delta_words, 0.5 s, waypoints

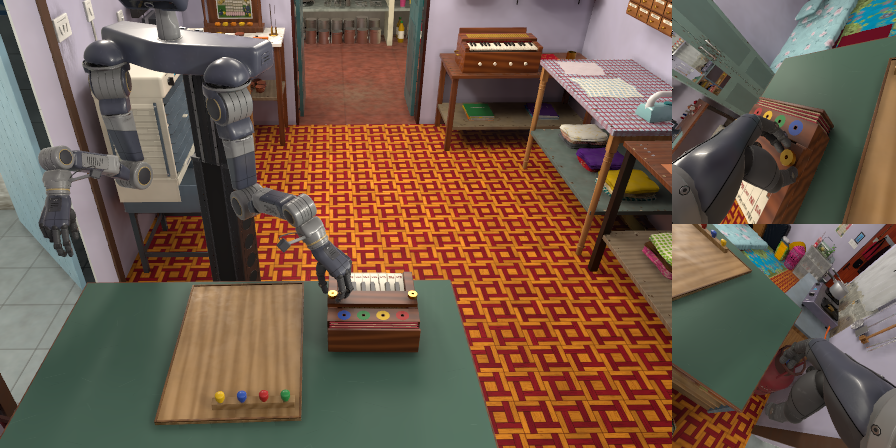R -738 892 1211, 0 100 0, 11 0 -99, 64, tips 15 7 125, 24 86 125, 6 86 125, -10 40 66, -22 39 59. L -11 952 1074, 0 100 -1, -82 0 57, 30, tips 15 -24 124, 24 -70 125, 7 -69 126, -10 -41 66, -22 -39 60. Base. Camera 1890, 0 56 83, 100 0 0

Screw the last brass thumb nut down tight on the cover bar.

R right 0 open 1t500500500i500500500m500500500r500500500l500500500 L down 1 tipaway 0 close 10t500495500i500504501m500506500r500500500l501500500 B500500500
